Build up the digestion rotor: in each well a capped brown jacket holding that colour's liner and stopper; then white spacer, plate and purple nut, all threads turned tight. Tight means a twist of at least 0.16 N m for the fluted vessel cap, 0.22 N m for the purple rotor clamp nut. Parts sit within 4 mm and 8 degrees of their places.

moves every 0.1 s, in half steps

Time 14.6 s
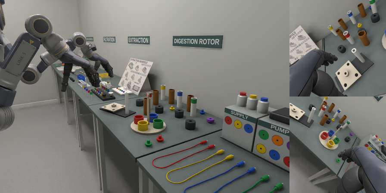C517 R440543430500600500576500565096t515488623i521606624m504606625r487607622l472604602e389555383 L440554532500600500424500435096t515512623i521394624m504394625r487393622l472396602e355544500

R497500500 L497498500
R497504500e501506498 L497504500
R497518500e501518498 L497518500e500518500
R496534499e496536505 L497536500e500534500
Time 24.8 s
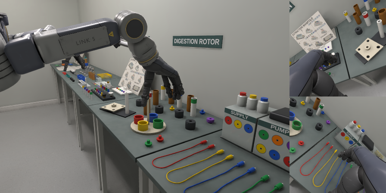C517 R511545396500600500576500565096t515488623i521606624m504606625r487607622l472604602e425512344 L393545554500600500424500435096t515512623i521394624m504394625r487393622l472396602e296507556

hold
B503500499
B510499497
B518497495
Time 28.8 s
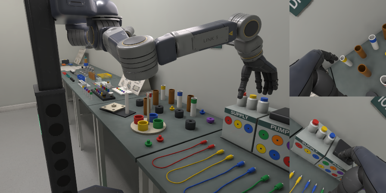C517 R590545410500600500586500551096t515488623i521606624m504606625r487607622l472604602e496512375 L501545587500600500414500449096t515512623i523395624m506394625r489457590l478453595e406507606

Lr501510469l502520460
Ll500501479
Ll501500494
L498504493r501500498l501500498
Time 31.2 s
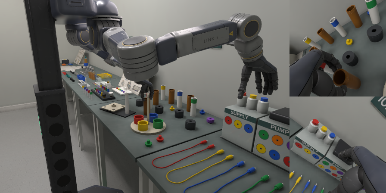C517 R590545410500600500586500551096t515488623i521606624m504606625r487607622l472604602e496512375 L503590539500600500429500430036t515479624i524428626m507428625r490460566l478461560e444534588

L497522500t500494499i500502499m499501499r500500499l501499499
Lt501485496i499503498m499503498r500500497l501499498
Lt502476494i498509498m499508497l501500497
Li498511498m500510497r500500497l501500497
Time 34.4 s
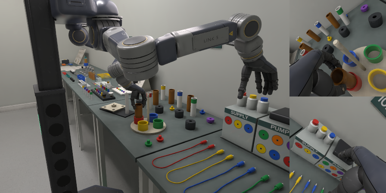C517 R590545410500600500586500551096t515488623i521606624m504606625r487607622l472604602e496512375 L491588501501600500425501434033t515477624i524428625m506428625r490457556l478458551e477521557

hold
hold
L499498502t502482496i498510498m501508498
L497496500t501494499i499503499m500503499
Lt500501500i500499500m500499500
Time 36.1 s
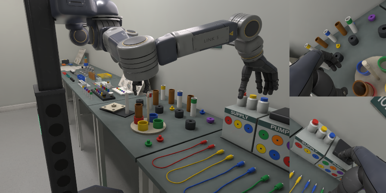C517 R590545410500600500586500551096t515488623i521606624m504606625r487607622l472604602e496512375 L495570512501600500423501436048t515485624i524422625m506422625r490460565l478461558e477502567

L530494600500508500500e437466600
L530504603500508500500r500500501l501500501e428466591
L530508600500506500500e425472579
L531508599500506500500e424478568
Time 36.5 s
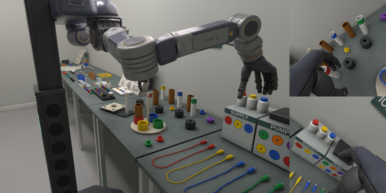C517 R590545411500600500586500551096t515488623i521606624m504606625r487607622l472604602e496512375 L502572534500600500420500440049t515485624i524421625m506421625r490460566l479461560e461495587

L531508599500506500500e424474560
L531508601500506500500
L528510602500508500500
L530508600500508497500e433486532
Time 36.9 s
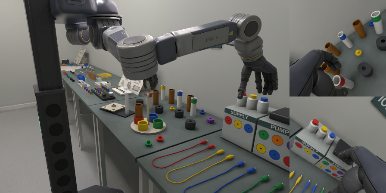C517 R590545410500600500586500551096t515488623i521606624m504606625r487607622l472604602e496512375 L509574556500600500417500445049t515485624i524421625m506421625r490460566l479461560e445490598

L530510600500506497500e445486523
L531514599500506500500e457492517
L530522596500506500500e472500511
L527532591500506500500
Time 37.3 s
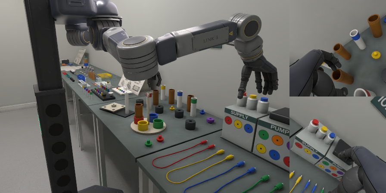C517 R590545410500600500586500551096t515488623i521606624m504606625r487607622l472604602e496512375 L516578577500600499414499449049t515485624i524421625m506421625r490460566l479461560e435488602

L520534573
L513530550501502498500
L505516524501502498500
hold
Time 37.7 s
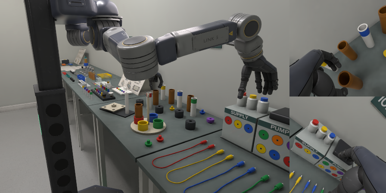C517 R590545411500600500586500551096t515488623i521606624m504606625r487607622l472604602e496512374 L519583586500600500413500450049t515485624i524421625m506421625r490460566l479461560e433492603

L497498500
hold
L498502499
L498518499
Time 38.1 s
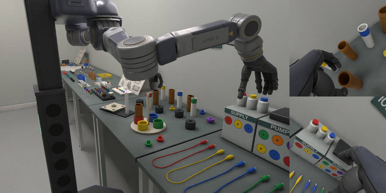C517 R590545410500600500586500551096t515488623i521606624m504606625r487607622l472604602e496512375 L519584586500600500413500450049t515485624i524421625m506421625r490460566l479461560e433492603

L498534499t500496500i500504500m500504500e508526499
L498540499t500488500i500512500m500512500e512530497
L498536499t500488500e508526499
L497522500t501494499i499502499m500502499r500500499
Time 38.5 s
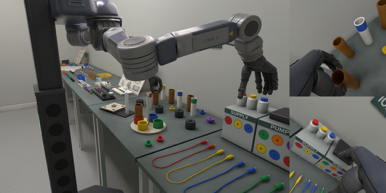C517 R590545410500600500586500551096t515488623i521606624m504606625r487607622l472604602e496512374 L519591586500600500413500450035t514480625i525430626m506429626r490460566l479461560e435498602

Lt502486497i498503499m500504498r500500497l500500498
Lt503476494i498508498m500508497
Lt503476494i499511498m500510497r500500497l501500497
Lt502476493i499513497m500513496r500500497
Lt502476493r500500497l501500498
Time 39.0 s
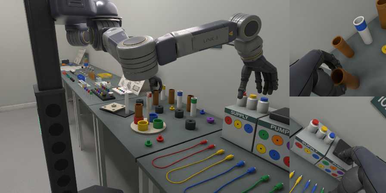C517 R590545410500600500586500551096t515488623i521606624m504606625r487607622l472604602e496512375 L519592586500600500413500450033t515477624i524429625m506428624r490460562l479461556e435499602

L497498500r500500497l500500498
L497476500r500500497l500500498
L497448500
L497416500r500499497l500499498e487436500
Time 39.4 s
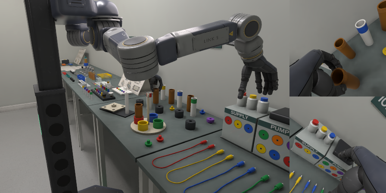C517 R590545411500600500586500551096t515488623i521606624m504606625r487607622l472604602e496512375 L519588586500600500413500450033t515477624i525429625m506428625r490460559l479461554e434495603

L497398498e485420496
L494396485e487420490
L490404467r499499499l500499499e482444494
L485420444500502500500e486478499
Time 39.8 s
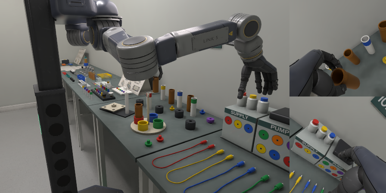C517 R590545410500600500586500551096t515488623i521606624m504606625r487607622l472604602e496512374 L518565582500600500413500450033t515477624i525429625m506428625r490459557l479459552e431480601

L481438423500504500500e499506502
L479456409500504500500m499512497r500498499l500499499e518506496
L478466403e534494488
L478470400500504500500e546488479
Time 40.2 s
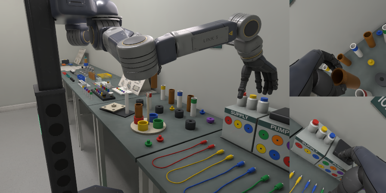C517 R590545410500600500586500551096t515488623i521606624m504606625r487607622l472604602e496512375 L514554563501600500412500452033t515477624i525429625m506428625r490457556l478458551e433479601

L478472400e551482476
L476474399500504500500e559484469
L475474401e562486464
L475472401499504502500e564484455
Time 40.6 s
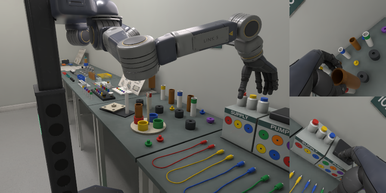C517 R590545410500600500586500551096t515488623i521606624m504606625r487607622l472604602e496512375 L510548541501600501411501455033t515477624i525429625m506428625r490457556l478458551e446475594

L476472402e566484450
L478472400500504500500e571502446
L476472399e575520444
L475472401500504500500e571512433
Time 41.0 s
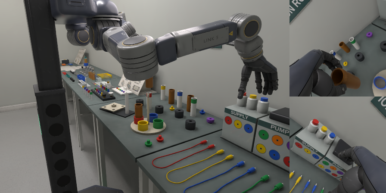C517 R590545410500600500586500551096t515488623i521606624m504606625r487607622l472604602e496512375 L505542519501600500410501457033t515477624i525429625m506428625r490457556l478458551e461475582

L476472402e563492420
L476472402498504499500e555488414
L475476401e549492409
L475488401500504500500e545496401
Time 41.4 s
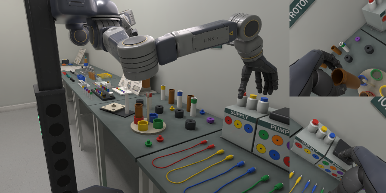C517 R590545410500600500586500551096t515488623i521606624m504606625r487607622l472604602e496512375 L501537500501600500409501459033t515477624i525429625m506428625r490457556l478458551e474474564

L477504405e540506400
L483540430500502500500e534524423
L489574459e526542449
L492594484497502500500e519550469
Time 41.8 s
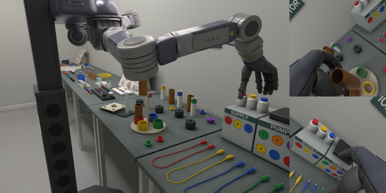C517 R590545410500600500586500551096t515488623i521606624m504606625r487607622l472604602e496512375 L497545481501600501408501461033t515477624i525429625m506428625r490457556l478458551e481478546

L495602496e516556479
L496604502e514558485
L496600502e510558480
L497580500e506548482
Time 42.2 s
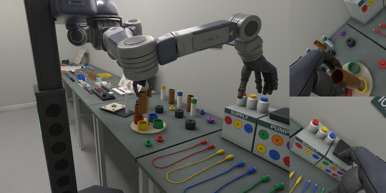C517 R590545411500600500586500551096t515488623i521606624m504606625r487607622l472604602e496512375 L497568481500600500408500461033t515477624i525429625m506428625r490457556l478458551e484490543

L497558500e503536490
L497530500e502520491
Lt501476493m501512496
hold
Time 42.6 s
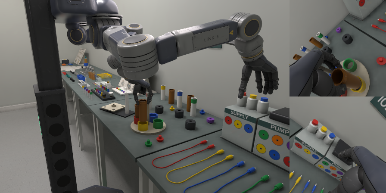C517 R590545410500600500586500551096t515488623i521606624m504606625r487607622l472604602e496511375 L497576481500600500408500461033t515477624i525429625m506428625r490457556l478458551e485495541

hold
hold
hold
hold
L498498503
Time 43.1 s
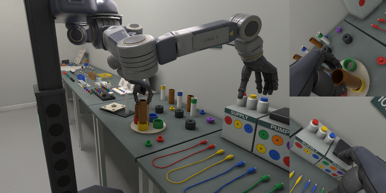C517 R590545410500600500586500551096t515488623i521606624m504606625r487607622l472604602e496511375 L497576481500600500408500461033t514477624i525429625m507428625r490457556l478458551e485495541

L498498503501500498500
hold
L497498500500500500500
hold
hold
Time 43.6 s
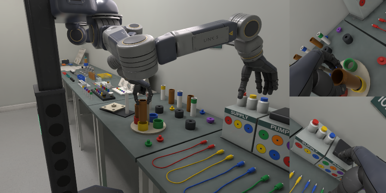C517 R590545410500600500586500551096t515488623i521606624m504606625r487607622l472604602e496511375 L497576481501600500408501461033t514477624i525429625m507428625r490457556l478458551e485495541

L497498500503500500500
hold
L497498500503500500500
L497498500
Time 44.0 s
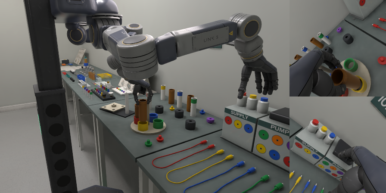C517 R590545410500600500586500551096t515488623i521606624m504606625r487607622l472604602e496511375 L497576481501600501408501461033t514477624i525429625m507428625r490457556l478458551e485495540

hold
hold
Lt503476493i497512497
hold
L496500499
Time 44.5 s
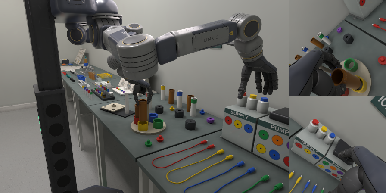C517 R590545410500600500586500551096t515488623i521606624m504606625r487607622l472604602e496511375 L497576481501600502408501461033t515477624i524429625m507428625r490457556l478458551e485495540

hold
hold
hold
L496508502
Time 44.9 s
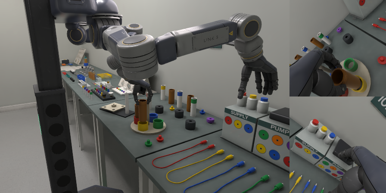C517 R590545410500600500586500551096t515488623i521606624m504606625r487607622l472604602e496511375 L497576481501600502408501461033t515477624i524429625m507428625r490457556l478458551e485495540

L496518502
L497522500
L497522500
L497532500
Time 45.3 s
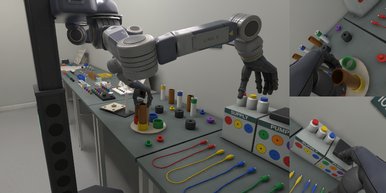C517 R590545410500600500586500551096t515488623i521606624m504606625r487607622l472604602e496511375 L497581481501600502408501461033t515477624i524429625m507428625r490457556l478458551e485498539

L499542502e500522487
L497536500e500516490
L497522500e499514494
L496510502e500506497
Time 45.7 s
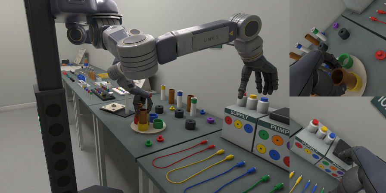C517 R590545410500600500586500551096t515488623i521606624m504606625r487607622l472604602e496511375 L497588481501600502408501461033t515477624i524429625m507428625r490457556l478458551e485502537

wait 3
Lt501487497i499506499m500506498
L497498500t500499500i500501500m500501500
Lt500501500i500498500m500499500
Lt500502500i500497500m500497500
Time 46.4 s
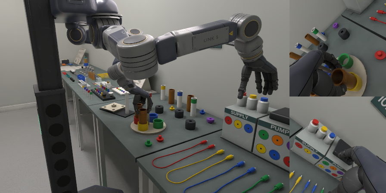C517 R590545410500600500586500551096t515488623i521606624m504606625r487607622l472604602e496511375 L497588481501600502408501461036t515479624i524428625m507427625r490457556l478458551e485502537

Lt500503500i500496500m500496500
Lt500505500i500496500m500496500r500501502l500501501
Lt500504500r500504504l501502505
L498494503r500501505l500501503
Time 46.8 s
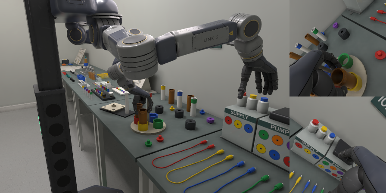C517 R590545410500600500586500551096t515488623i521606624m504606625r487607622l472604602e496511375 L497588481501600502408501461045t515483624i524423625m507423625r490458558l478459553e485502537

L498472503r500501503l501501505
L497446500r500499504l501501504
Re500500500 L497420500e500452513
L497402500r500500503l500501502e498436516
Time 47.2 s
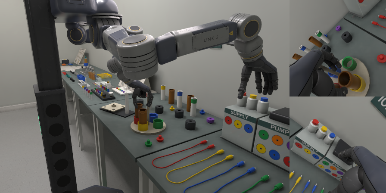C517 R590545410500600500586500551096t515488623i521606624m504606625r487607622l472604602e496511375 L497577481501600502408501461046t515484624i524422625m507422625r490459563l479461558e485496540

L502396504r500500502e493436522
L509402512500502500500l500500501e489442532
L529428532500506500500r500501501
L553458553500512500500t500501500i499499500m500499500r500501501
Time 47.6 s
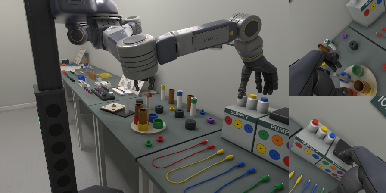C517 R590545410500600500586500551096t515488623i521606624m504606625r487607622l472604602e496511374 L500557484501600502407502463046t515484624i524422625m507422625r490459565l478461559e483484548

L568492566499514502500e473486582
L571512572500514500500i500499500e471494578
L571522572498514499500e470508573
L571526569498516499500e469510567
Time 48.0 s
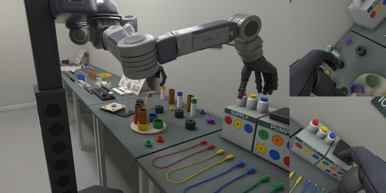C517 R590545411500600500586500551096t515488623i521606624m504606625r487607622l472604602e496511375 L516558499500600501404501473048t515485624i524422625m507422625r490460566l479461559e476482565

L571526569498516499500e472512554
L570526570500514500500e474516548
L571526572500514500500e477518540
L571526572498514499500e480520533
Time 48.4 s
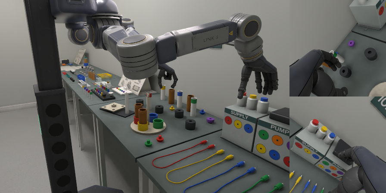C517 R590545410500600500586500551096t515488623i521606624m504606625r487607622l472604602e496511374 L530564512500600501401500483048t515485624i524421625m507421625r490460566l479461559e470485575

L570524570498514499500e483520525
L570524570500514497500e490522517
L571524569501516498500
L571526569500516500500
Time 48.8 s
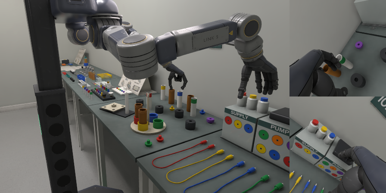C517 R590545410500600500586500551096t515488623i521606624m504606625r487607622l472604602e496511374 L548570530500600501400500496048t515485624i524421625m507421625r490460566l479461559e468490580

L571526569498514499500
L570526570498514499500e510548490
L569528568500516500500e514554478
L567530564501516498500
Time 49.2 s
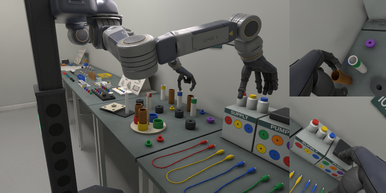C517 R590545410500600500586500551096t515488623i521606624m504606625r487607622l472604602e496511374 L564576545499600499400499507048t515485624i524421625m507421625r490460566l479461559e470501578

L548536549501512498500
L527536531
L510522513
L499506504501502498500
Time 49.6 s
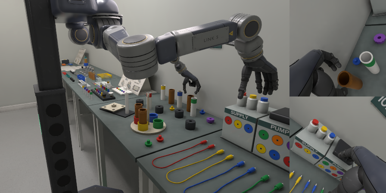C517 R590545410500600500586500551096t515488623i521606624m504606625r487607622l472604602e495511374 L572583553499600500401500512048t515485624i524421625m507421625r490460566l479461559e472511572

hold
hold
L497498500
hold
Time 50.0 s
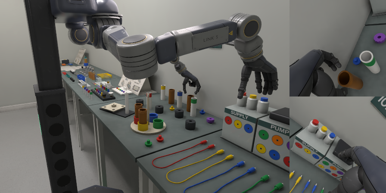C517 R590545410500600500586500551096t515488623i521606624m504606625r487607622l472604602e495511374 L572583553500600500401500513048t515485624i524421625m507421625r490460566l479461559e472511572

L498508499
L497524498
L496536499t500491500i500508500m500508500
L496538502t500488500i500512500m500512500
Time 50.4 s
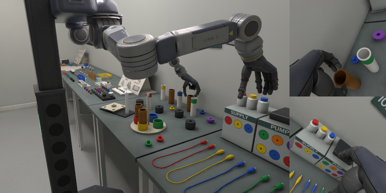C517 R590545410500600500586500551096t515488623i521606624m504606625r487607622l472604602e495511374 L572589553500600500401500513040t515481624i524426625m507426625r490460566l479461559e473514570

L497528500t500499500i500502500m500502500
L496512499t501493499i499502500m500502499r500500499l500500499
Lt503482496i499505499m499505498r500500497l501500497
Lt503474492i499511497m499511496
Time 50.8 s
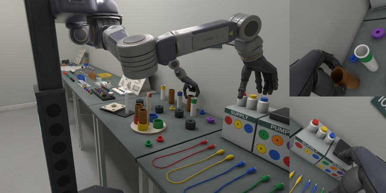C517 R590545410500600500586500551096t515488623i521606624m504606625r487607622l472604602e495511374 L572592552500600500401500513035t515478624i524427625m506428625r490460564l479461558e473517568

Lt503476493i499512497r500500497l501499497
Lt502476493i498515497m500513496r500500497
Ll500500498
L496484499r500500497l500500498
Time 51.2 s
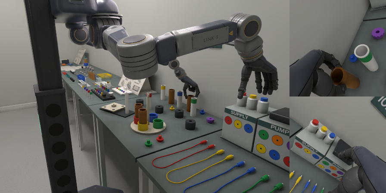C517 R590545410500600500586500551096t515488623i521606624m504606625r487607622l472604602e495511374 L572592553500600500401500513033t515477624i524428625m506428625r490460561l479460555e473517568

L496460499i499514497l500500498e500472513
L488436489498498499500r500499497l500499498e497452528
L472422471498496499500e491438538
L455430453500496500500e485432536
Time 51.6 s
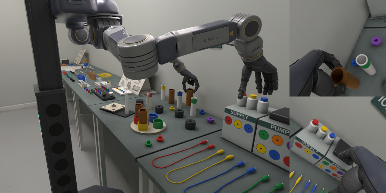C517 R590545410500600500586500551096t515488623i521606624m504606625r487607622l472604602e495511374 L569578548501600500401501511033t515477624i524428626m506429625r490459557l479459552e471507575

L441450438500494500500r499499499l500499499e488438526
L433472426500492500500e492444517
L430484424500492500500e498452503
L429488421497494500500r500499499l500500499e500460497
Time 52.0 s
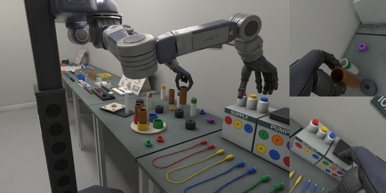C517 R590545410500600500586500551096t515488623i521606624m504606625r487607622l472604602e495511374 L555573532501600500400501506033t515477624i524428626m506429625r490458557l478458552e469494579

L429488421497494500500
L431488422500492500500
L431486422500492500500
L431488422497492500500e516492479
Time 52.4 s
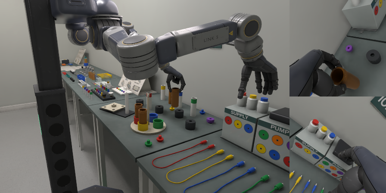C517 R590545410500600500586500551096t515488623i521606624m504606625r487607622l472604602e496511374 L540570515502600500400502501033t515477624i524428626m506428625r490458556l478458551e470490576

L430488424497492500500e520490470
L431490422500494500500e525494461
L431492422500494500500e527500455
L431498425500492500500e528506453
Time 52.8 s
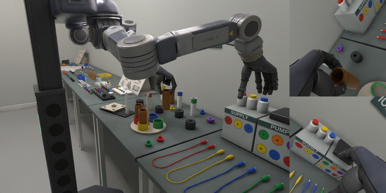C517 R590545410500600500586500551096t515488623i521606624m504606625r487607622l472604602e496511374 L526569498502600499400502496033t515477624i524428626m506428625r490458556l478458551e475488569

L433512426500492500500e531520446
L446528442e527528445
L465540466500498500500
L482534487
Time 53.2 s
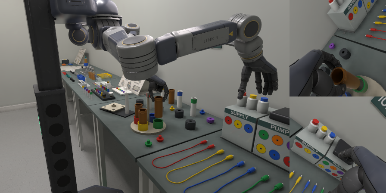C517 R590545410500600500586500551096t515488623i521606624m504606625r487607622l472604602e496511374 L516575487502600500400502493033t515477624i524428626m506428625r490458556l478458551e480494559

hold
L499502502
hold
hold
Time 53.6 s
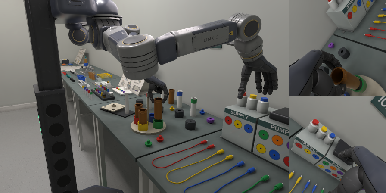C517 R590545411500600500586500551096t515488623i521606624m504606625r487607622l472604602e496511374 L516576487502600500400502493033t515477624i524428626m506428625r490458556l478458551e481495558

L497508500497500500500
L499516502496500502500
L500520503
L499522502
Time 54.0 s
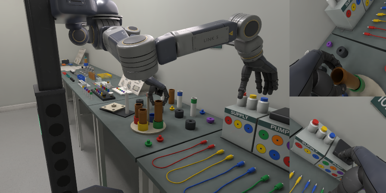C517 R590545410500600500586500551096t515488623i521606624m504606625r487607622l472604602e496511374 L517580487501600498400501492033t515477624i524428626m506428625r490458556l478458551e480498559

L497534500e503520490
L497542500e503522490
L497536500e502522491
L497524500e502516491
